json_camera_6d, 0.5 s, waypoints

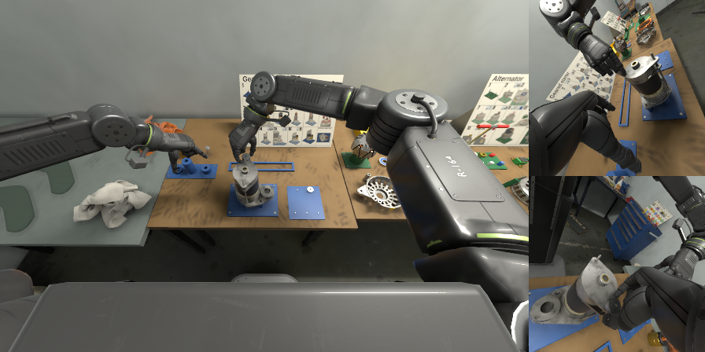R -58 -59 544, 0 55 83, -77 53 -35, 18, tips 12 18 105, 12 61 105, 5 36 62, -8 34 55, -18 33 50. L -217 -39 521, -1 56 83, -82 47 -32, 59, tips 13 9 104, 13 -87 104, 5 -37 62, -8 -34 55, -18 -33 50. Base. Head 0 56. Camera 627, 0 -56 -83
{"right": {"position": [-0.058, -0.059, 0.544], "rotation": [0.635, 0.644, -0.426, -0.772, 0.530, -0.350], "gripper": 0.018, "thumb": [0.012, 0.018, 0.105], "index": [0.012, 0.061, 0.105], "middle": [0.005, 0.036, 0.062], "ring": [-0.008, 0.034, 0.055], "little": [-0.018, 0.033, 0.050]}, "left": {"position": [-0.217, -0.039, 0.521], "rotation": [0.569, 0.684, -0.456, -0.823, 0.469, -0.321], "gripper": 0.059, "thumb": [0.013, 0.009, 0.104], "index": [0.013, -0.087, 0.104], "middle": [0.005, -0.037, 0.062], "ring": [-0.008, -0.034, 0.055], "little": [-0.018, -0.033, 0.050]}, "base": [0.000, 0.000, 0.000], "head": [0.000, 0.978]}

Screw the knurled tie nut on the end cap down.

{"right": {"position": [-0.058, -0.059, 0.544], "rotation": [0.635, 0.644, -0.427, -0.772, 0.530, -0.350], "gripper": 0.000, "thumb": [0.014, 0.034, 0.101], "index": [0.014, 0.047, 0.103], "middle": [0.005, 0.036, 0.059], "ring": [-0.008, 0.034, 0.052], "little": [-0.017, 0.033, 0.048]}, "left": {"position": [-0.218, -0.039, 0.520], "rotation": [0.569, 0.685, -0.456, -0.823, 0.469, -0.321], "gripper": 0.058, "thumb": [0.013, 0.009, 0.104], "index": [0.013, -0.088, 0.104], "middle": [0.005, -0.036, 0.061], "ring": [-0.009, -0.034, 0.055], "little": [-0.018, -0.033, 0.049]}, "base": [0.000, 0.000, 0.001], "head": [0.001, 0.976]}
